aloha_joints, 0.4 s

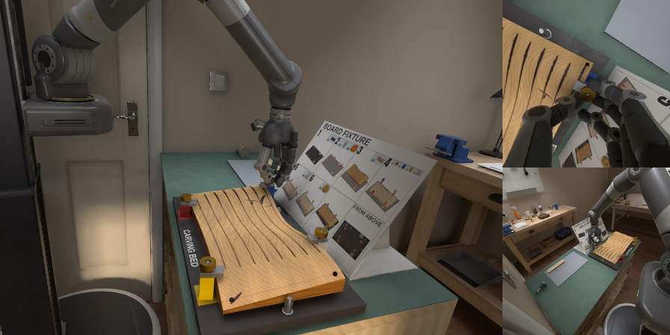R joints 45 44 18 93 -32 53 -47, 561 -315 104, 0 0 -100, 97 23 0, 14, tips 0 -18 174, 30 11 177, 0 20 178, -30 -4 172. Torso joints 854. Base. Camera 71 -995 407, 49 81 -32, 87 -49 9
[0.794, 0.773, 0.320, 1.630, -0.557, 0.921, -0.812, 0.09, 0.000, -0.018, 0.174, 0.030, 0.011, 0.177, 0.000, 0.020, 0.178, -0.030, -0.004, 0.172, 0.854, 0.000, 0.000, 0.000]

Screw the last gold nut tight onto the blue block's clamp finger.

[0.776, 0.769, 0.298, 1.624, -0.533, 0.924, -0.724, 0.11, 0.000, -0.019, 0.174, 0.030, 0.013, 0.177, 0.000, 0.021, 0.177, -0.030, -0.002, 0.172, 0.854, 0.000, 0.000, 0.000]
